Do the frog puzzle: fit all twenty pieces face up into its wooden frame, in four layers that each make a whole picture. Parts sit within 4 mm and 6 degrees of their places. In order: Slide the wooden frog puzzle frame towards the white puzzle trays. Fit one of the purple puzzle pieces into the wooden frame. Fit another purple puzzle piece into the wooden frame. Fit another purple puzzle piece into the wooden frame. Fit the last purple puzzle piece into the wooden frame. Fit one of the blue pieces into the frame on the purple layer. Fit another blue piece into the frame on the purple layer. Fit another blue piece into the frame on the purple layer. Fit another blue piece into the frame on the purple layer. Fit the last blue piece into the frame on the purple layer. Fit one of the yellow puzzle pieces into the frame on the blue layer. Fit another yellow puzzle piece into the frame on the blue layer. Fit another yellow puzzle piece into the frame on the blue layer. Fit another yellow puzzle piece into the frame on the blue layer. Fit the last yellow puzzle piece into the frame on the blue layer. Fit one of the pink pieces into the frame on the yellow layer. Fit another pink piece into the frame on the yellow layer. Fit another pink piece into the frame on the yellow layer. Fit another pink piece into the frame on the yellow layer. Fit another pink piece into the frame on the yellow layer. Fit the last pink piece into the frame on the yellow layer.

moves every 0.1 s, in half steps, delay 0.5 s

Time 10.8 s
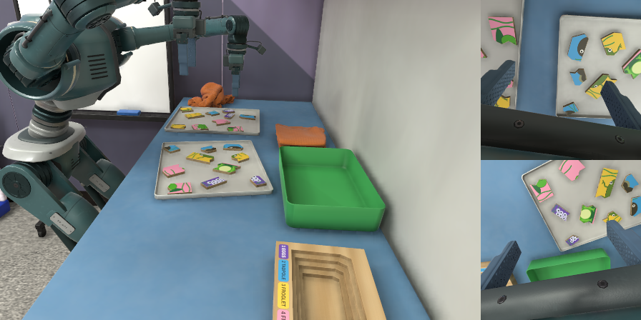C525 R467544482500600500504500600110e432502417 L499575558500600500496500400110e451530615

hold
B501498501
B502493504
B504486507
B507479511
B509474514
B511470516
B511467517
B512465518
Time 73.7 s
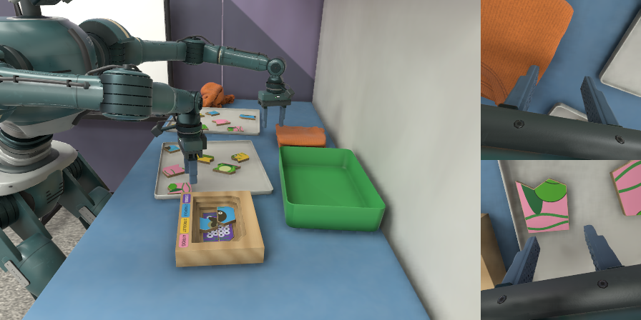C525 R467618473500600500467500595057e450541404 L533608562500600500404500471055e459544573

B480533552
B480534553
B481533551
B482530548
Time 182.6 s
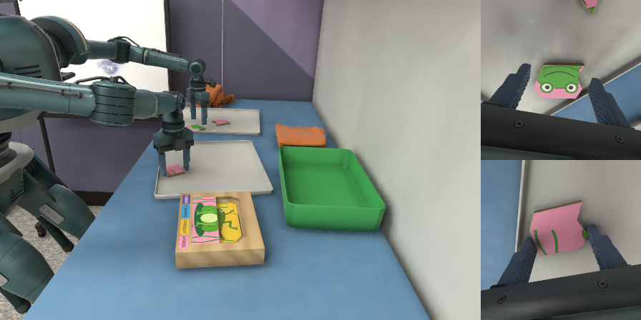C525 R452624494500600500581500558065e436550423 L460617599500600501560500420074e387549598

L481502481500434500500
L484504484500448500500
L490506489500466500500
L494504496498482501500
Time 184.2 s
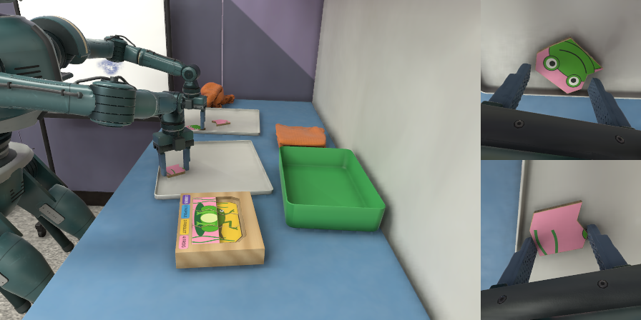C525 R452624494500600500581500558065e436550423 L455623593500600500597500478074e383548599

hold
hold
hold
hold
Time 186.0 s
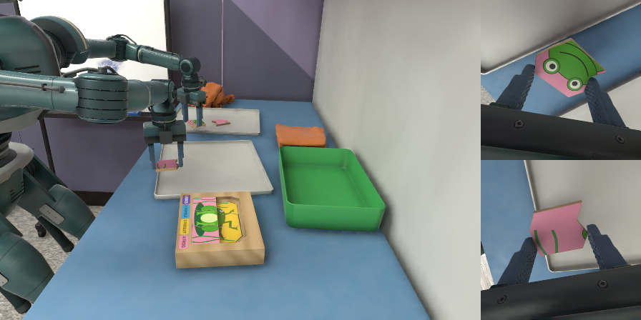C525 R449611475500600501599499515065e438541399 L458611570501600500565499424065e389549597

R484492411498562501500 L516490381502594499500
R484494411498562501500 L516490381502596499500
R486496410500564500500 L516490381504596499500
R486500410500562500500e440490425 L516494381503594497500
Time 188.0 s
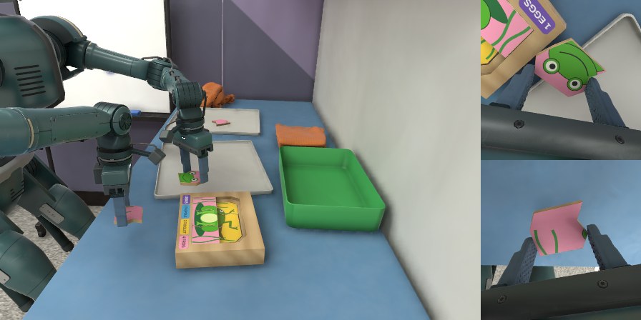C525 R438610414500600500522500402065e407539347 L474610457507600502435503576065e441556524

B521490489
R502502499503500501500 B535483482
B545477477
B550474474
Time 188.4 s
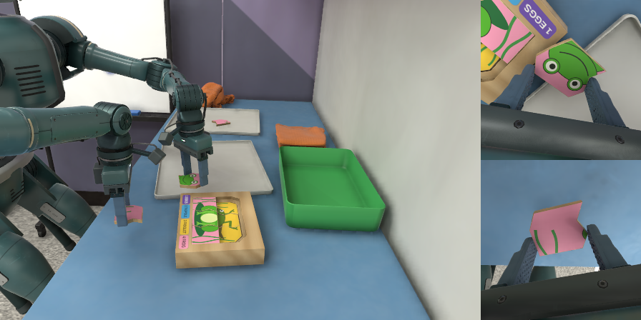C525 R438610413500600500522500402065e407539347 L474610457506600501436503576065e441556525

B548474475
B542478478
B530484484
B516492491
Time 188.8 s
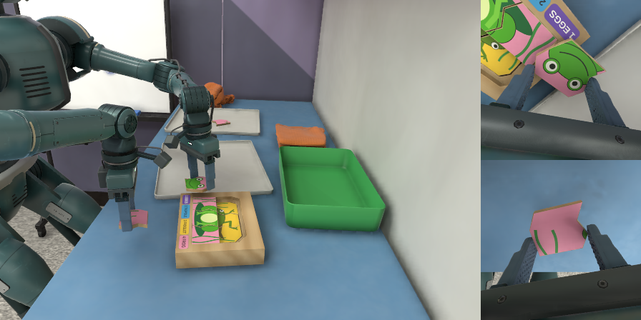C525 R446610405500600500518500402065e414539337 L484610447506600501438503579065e456556513

hold
R499498503497500499500
hold
hold
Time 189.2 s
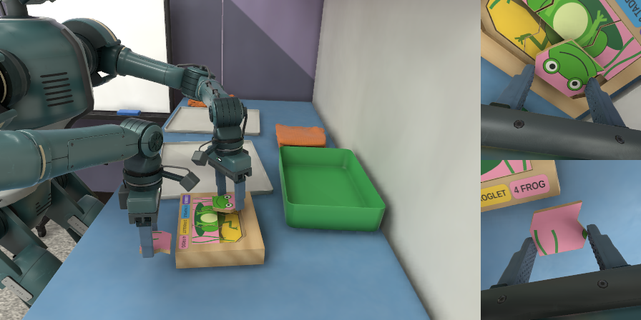C525 R460611387499600501511501401065e423539323 L501610426506600501444503583065e476556496

R499500498
hold
hold
L500502500
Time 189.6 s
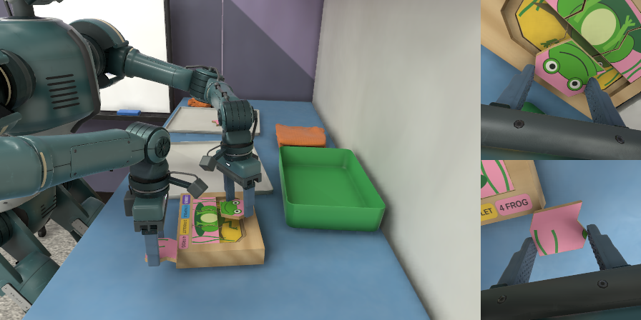C525 R461610385500600500510500401065e423539322 L502610424506600501445503583065e477556495

L497510497
L494518494
L494518496
L497514499
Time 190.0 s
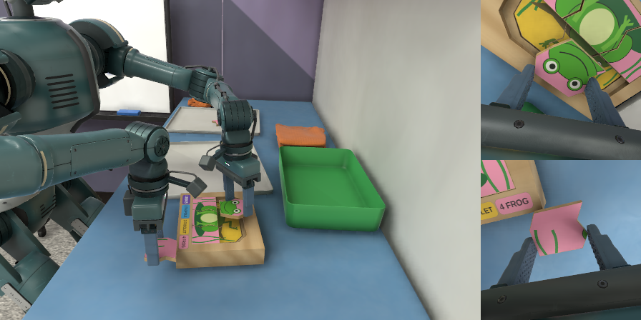C525 R461610385500600500510500401065e423539322 L502610424506600501445503583065e477556495

L499510498
L499506496501500502500
L497502497499500504500
L497502499498500507500
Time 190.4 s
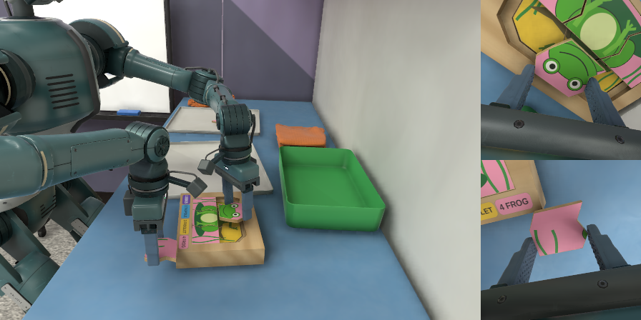C525 R461610385500600500510500401065e423539322 L502613423506600501445503583065e477558494

L500504500498500507500
L502504499499500504500
hold
hold
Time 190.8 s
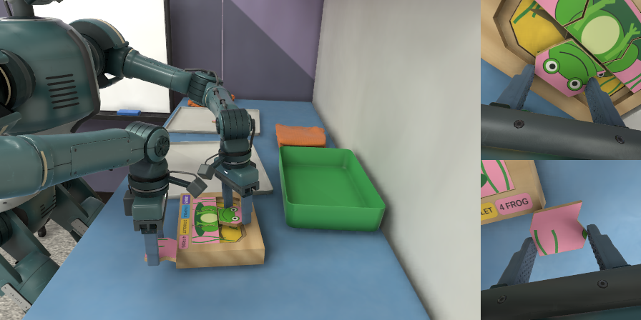C525 R461610385500600500510500401065e423539322 L501614422505600501445502583065e477559493

hold
hold
hold
L498500501
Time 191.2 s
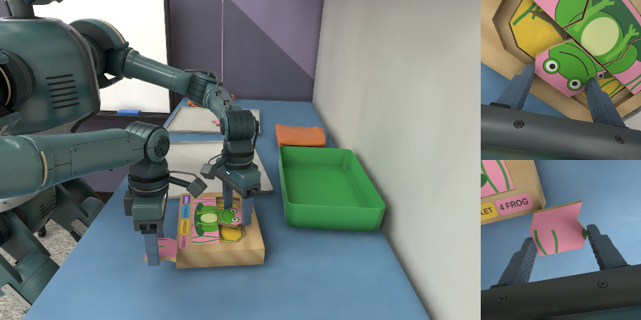C525 R461610385500600500510500401065e423539322 L501615422502600500445501583065e477559493

hold
L499500503501500502500
hold
L500500500
L500500500500500500510
L500500500500500500504
L500498500
hold
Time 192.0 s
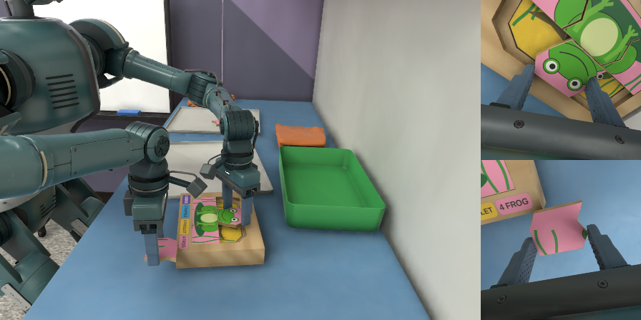C525 R461610385500600500510500401065e423539322 L501615422501600500445500583065e477559493

hold
R501492504 L500490500
R506486511 L500480506
R514482523 L498472528499494498500
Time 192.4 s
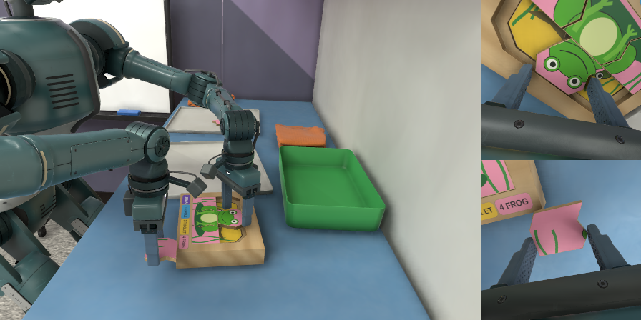C525 R461610385500600500510500401065e423539322 L501615422501600500445500583070e477559493

R524482536499500498500 L496472554500488500500
R532484553 L494478586500482500500
R539486563499500498500 L491484610500476500500
R544490572497500497500 L488488626500472500500e485496623
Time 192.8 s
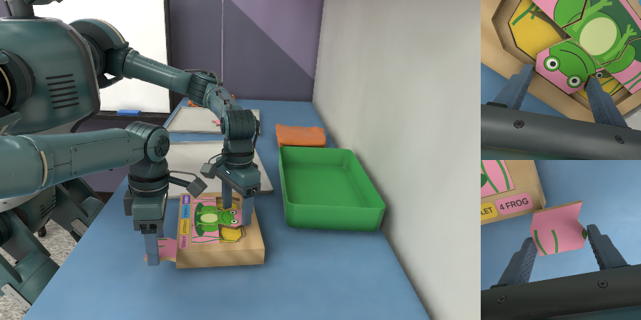C525 R462609385500600500510500401065e424539323 L501614422501600500445500583069e477558494

R548492577 L487492630500472500496
R549494579499500496500 L488494632503472501500
R549498579499500496500 L488496632503470501500
R548502577e554496577 L487498630501470502500
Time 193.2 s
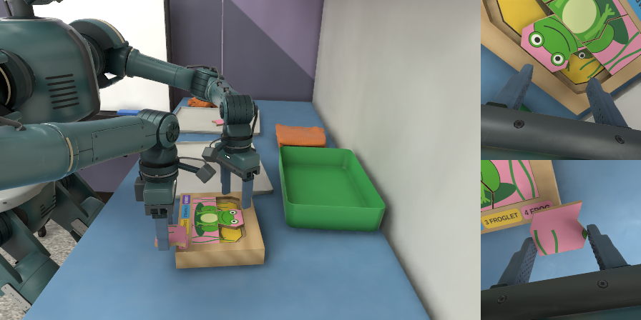C525 R467606394501600500510500401065e434538330 L500608436501600500437501577069e477558511

R548504577499500496500 L487498630500472500500
R547508573 L489500630500472500500
R543512568499500496500 L489500630501472502500
R535514556 L489502630501472502500
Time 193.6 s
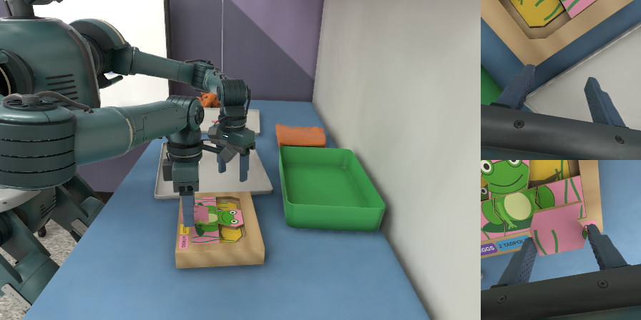C525 R477604410503600498510497401065e448538345 L497606463502600500422501563065e470557536

R527516544 L487502630502472499500
R517516528 L487502628502472499500
R509516514499498498500 L489502628501472502500
R504510505 L489504628501472502500
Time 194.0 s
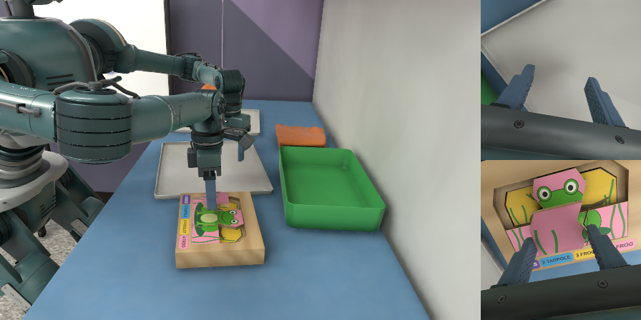C525 R487606426504600496510496401065e457539361 L495606491502600500410502544065e455553558

L489504628500472500500
L489506628500472500500
L489506630500472500500
L489506630500472500500
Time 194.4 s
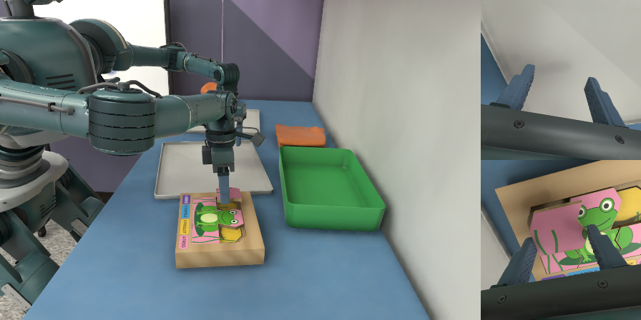C525 R492609434505600496510495401065e459541369 L492606518501600500403501525065e436547572

L487508628501470502500
L489510628501470502500
L489510628500472500500
L489510628500472500500
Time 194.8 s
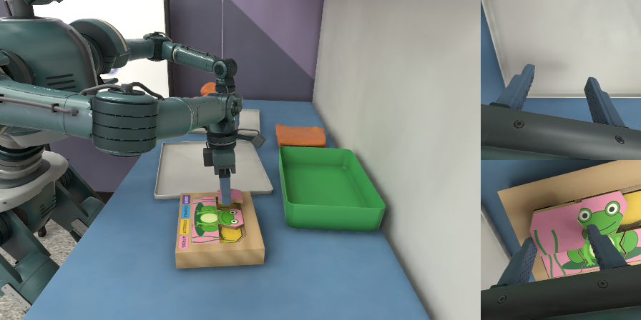C525 R492610435506600496511495401065e459541369 L489608546501600500400501504065e421539578

L489512628502472499500
L491516627502472499500
L489520623500472500500
L491522614500474500500
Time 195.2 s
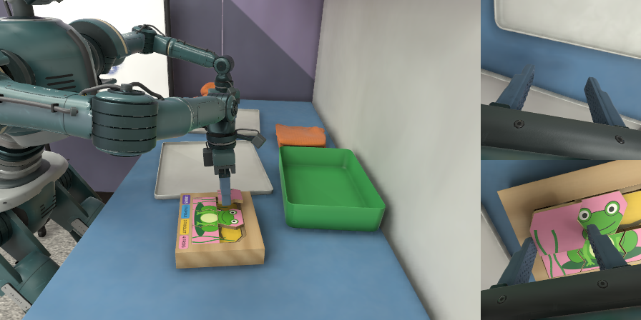C525 R492610435506600496511495401065e459541369 L487609573500600500402500483065e414535579

L492524597500478500500
L494524567500486500500
L498522539500492500500
L499514517
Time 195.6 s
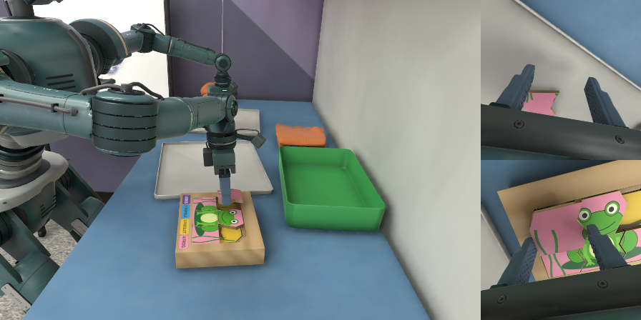C525 R492610434506600496511495401065e459541369 L484612601501600501407501463065e416536579

L500506506503498501500
hold
hold
R499510504 L501512496
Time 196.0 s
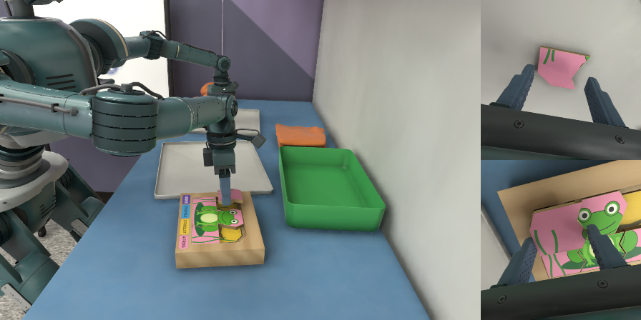C525 R492610435506600496511495401065e459541369 L482616619501600500413501450065e423542577

R498520507 L498522494
R497522505 L498526494
R498516501 L499522498
R498510501502502499500 L500514500499498498500
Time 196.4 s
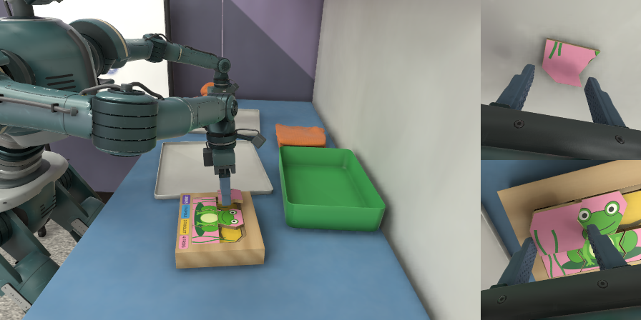C525 R492610434506600496511495401065e459541369 L482618620500600501414501449065e424543577

R499506503503502501500 L500506500499500498483
R497502503504500505500 L500502500500500500500
R498502501504500507500
R500504500506500506500
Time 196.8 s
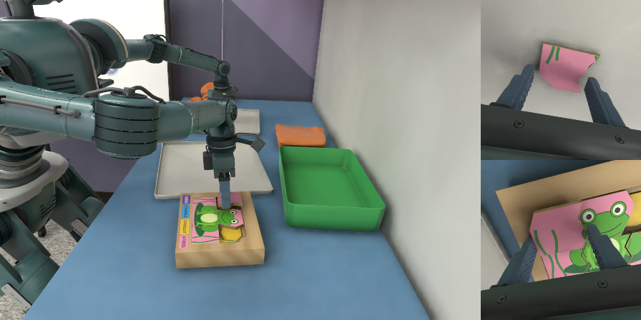C525 R492613435506600496511495401065e460544370 L482622619500600501414501449065e424544577

R500504500506500506500
hold
hold
hold
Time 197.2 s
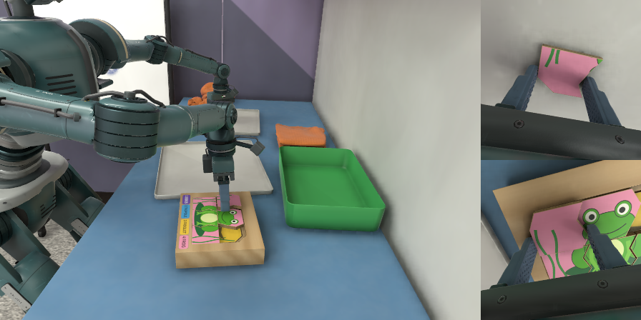C525 R492614436504600498510497401065e459545370 L482623620501600501414501449056e424544577

R500500500500500500510
R500500500500500500504
hold
hold
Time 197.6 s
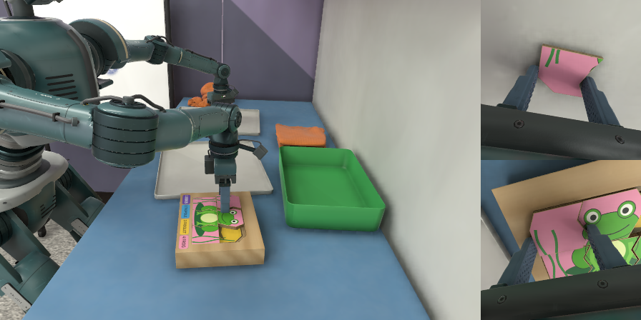C525 R492615436500600501510501401065e459546369 L482623620501600501414501449056e424544577

hold
hold
R500494500 L500492500
R499484498 L499478498
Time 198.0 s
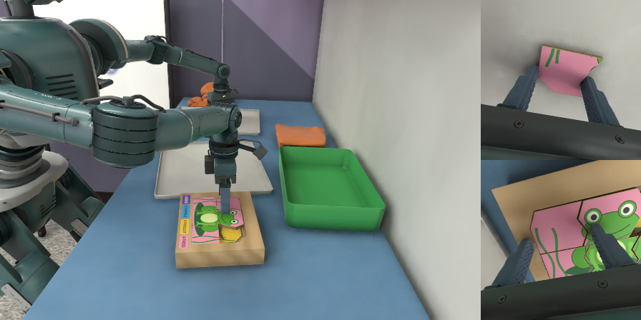C525 R492615436500600501510501401070e459546369 L482623619501600501414501449056e424544577

R498476492 L501464479500506500500
R493474485500502500500 L504462446502516499500
R488476475 L507466412502524499500
R481482462500504500500 L510472388502530499500
R473486450500506500500 L511476377500534500500
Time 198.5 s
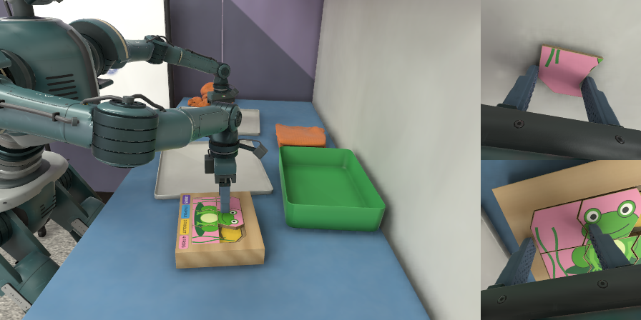C525 R492614436500600501510501401069e459545369 L482621619501600501414501449056e424543577

R468490439498508501500 L511480372500536500500
R466492433498508501500 L509484373500536500500
R465496431501508502500 L511486372500534500500
R465498429501508502500 L511488372500534500500
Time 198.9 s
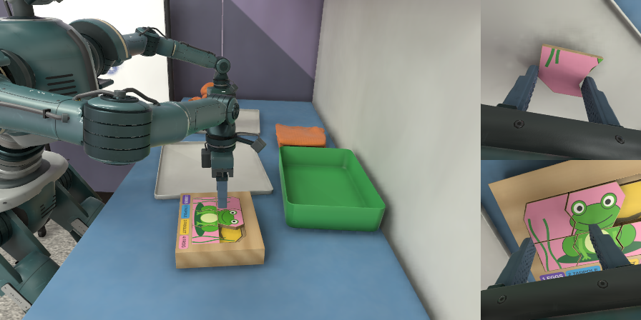C525 R489609430501600501509501400069e457542363 L484614603501600502407502463056e415536579

R463500430500510500500 L511488372502536499500
R463502430498508501500 L510488375502536499500
R465504429498508501500 L510490375500534500500
R465506429501508502500 L512492374500534500500
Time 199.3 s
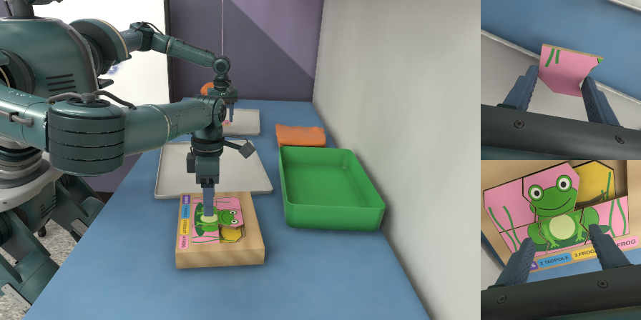C525 R482607417500600501503501400069e451541349 L486611576502600502401502488056e414534579

R463508432501508502500e444496449 L512492374502534499500
R463510432498508501500e440494452 L512492374502534499500e576542469
R465510431498508501500e440496456 L512492374502534499500
R466514435500508500500 L512492374500534500500
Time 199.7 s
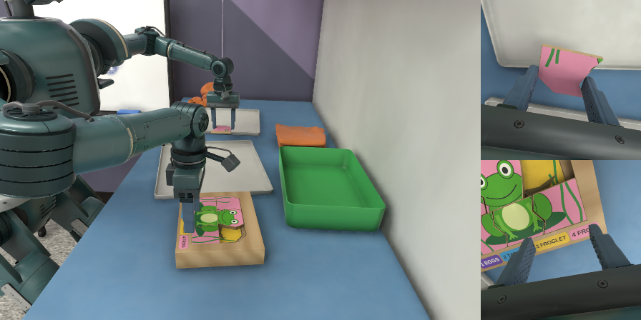C525 R474607402500600500496500400069e440540335 L488608549503600503401502514056e420539578

R471514442500508500500 L509494373501534502500
R476518451 L511496372502534499500
R479518463500504500500 L511496372502536499500
R485518473500504500500 L511496372500536500500
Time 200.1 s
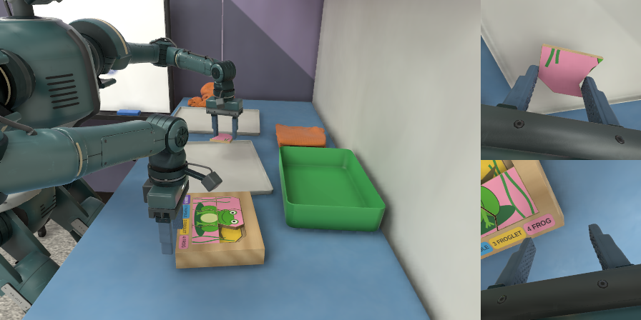C525 R466609387500600500490500400069e427540325 L491607522504600504408502538056e436548572

R493516483 L512496374501534502500
R498512492 L512498374503534501500
R499506498 L511498372502534499500
L511498370500536500500
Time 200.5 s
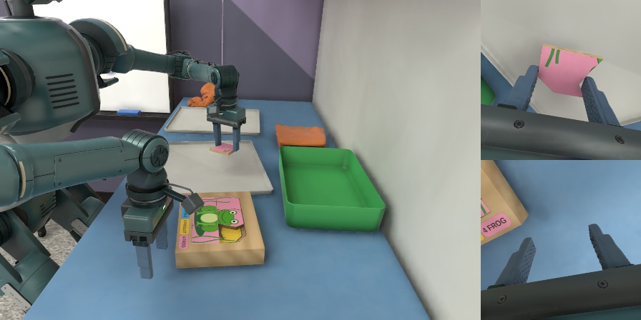C525 R461613377500600501486501401069e416541319 L493606494504600504421501561056e454557557

L511498370501536502500
L511500372503534501500
L511502370502534499500
L511504370500534500500
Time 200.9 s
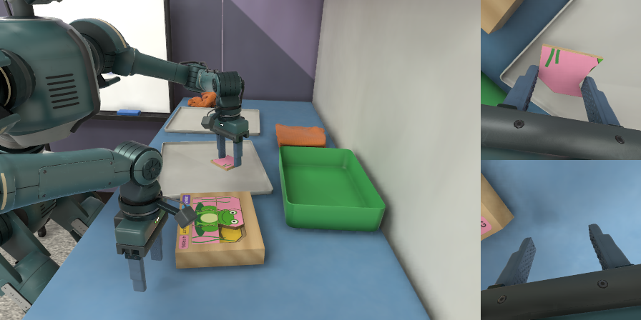C525 R460615375500600501485501401069e414542318 L496605467504600505438499579056e469561535

L509506371501536502500
L509510379501534502500
L509514392500530500500
L509516417500522500500
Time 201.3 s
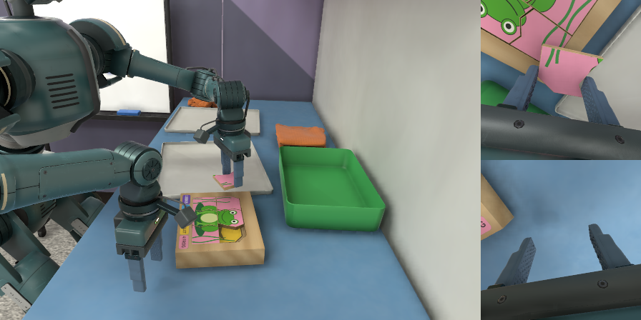C525 R460615375500600500485500401069e414542318 L499605440505600506461496592056e476560509

L506520446500514500500
L503516472500508500500
hold
L501502497
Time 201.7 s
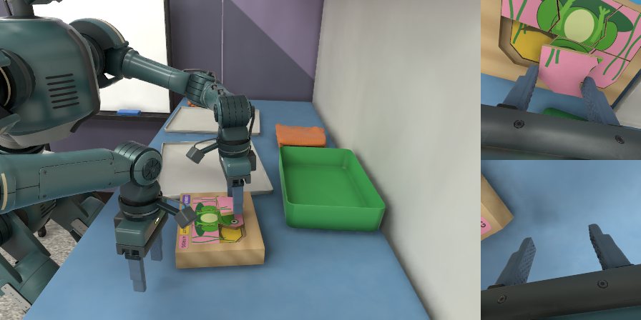C525 R460615375500600500485500401069e414542318 L501607415505600506484494599056e475557483

hold
hold
L501510496
L500518494
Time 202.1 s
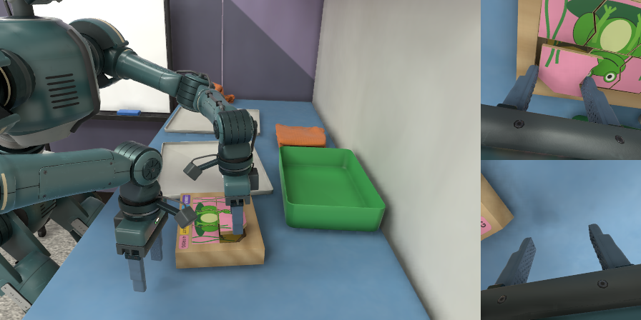C525 R460615375500600500485500401069e414542318 L501610407505600507491494599056e472556474

L500520494
L501516497
L499510498498500501500
L497504499496500501500
L497502499494498502500
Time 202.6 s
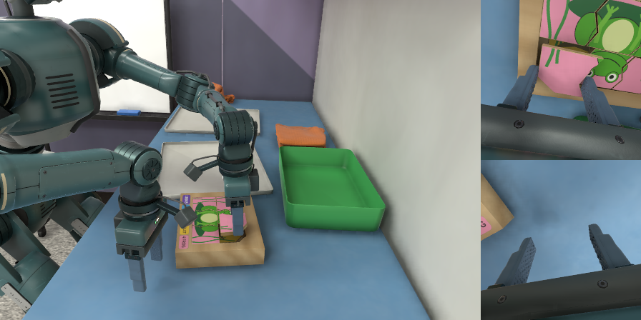C525 R460615375500600501485501401069e414542318 L502611407505600507491494599056e472557473

L500504500493498504500
L500506500494500506500
L500506500494500506500
hold
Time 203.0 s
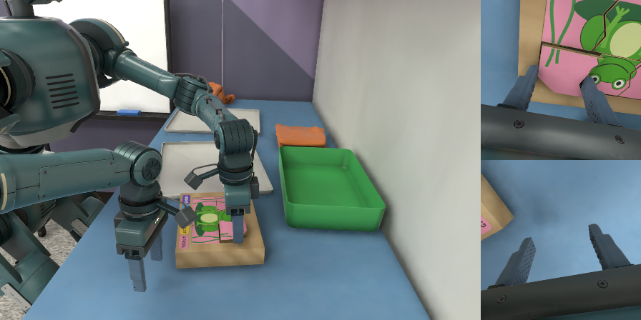C525 R460615375500600501485501401069e414542318 L501614406505600506491495599056e471559473

hold
hold
L500500500500500500510
L500500500500500500504
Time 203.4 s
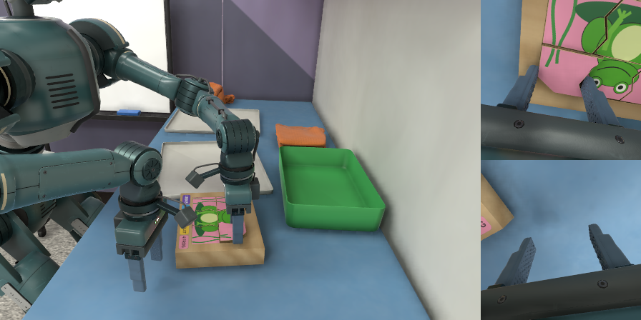C525 R460615375500600501485501401069e414542318 L501615406502600501491499600056e471560475

hold
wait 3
L500494500
L501484502
L504470505
